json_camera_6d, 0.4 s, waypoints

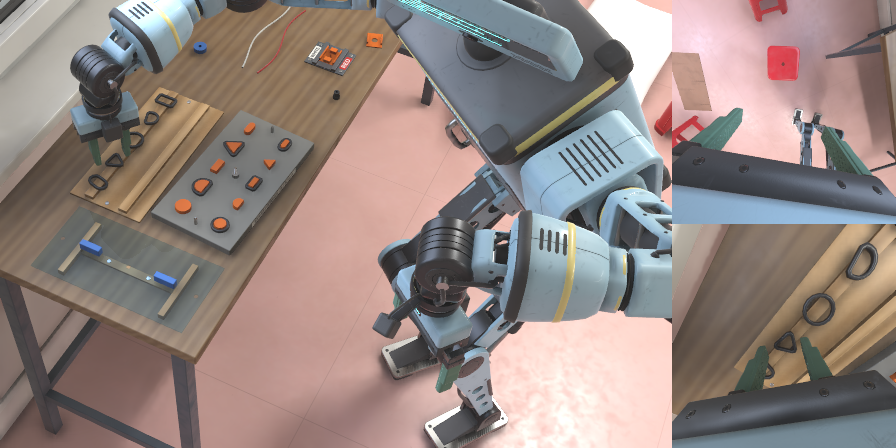R -421 -133 1878, -6 62 78, 88 -33 33, 46. L 116 166 1349, -7 62 78, -44 -72 53, 110. Base. Camera 1456, 7 -62 -78
{"right": {"position": [-0.421, -0.133, 1.878], "rotation": [-0.464, -0.713, 0.525, 0.884, -0.331, 0.331], "gripper": 0.046}, "left": {"position": [0.116, 0.166, 1.349], "rotation": [-0.895, 0.307, -0.324, -0.441, -0.722, 0.533], "gripper": 0.110}, "base": [0.000, 0.000, 0.000]}

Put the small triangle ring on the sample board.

{"right": {"position": [-0.421, -0.124, 1.887], "rotation": [-0.469, -0.710, 0.525, 0.881, -0.333, 0.336], "gripper": 0.045}, "left": {"position": [0.116, 0.166, 1.349], "rotation": [-0.895, 0.307, -0.324, -0.441, -0.722, 0.533], "gripper": 0.110}, "base": [0.000, 0.000, 0.000]}
